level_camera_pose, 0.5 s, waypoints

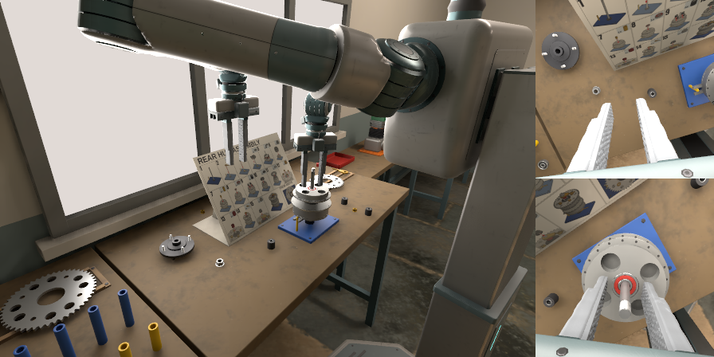R 152 412 921, -1 100 0, 99 1 16, 45. L -86 282 791, 0 100 0, 78 0 62, 32. Base. Camera 579, 0 40 92, 100 -1 0
R538603480499600500599501516045 L478570448500600500578500562032 B500500500

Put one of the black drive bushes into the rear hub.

R541602503499600500599501516045 L479570447500600500578500562032
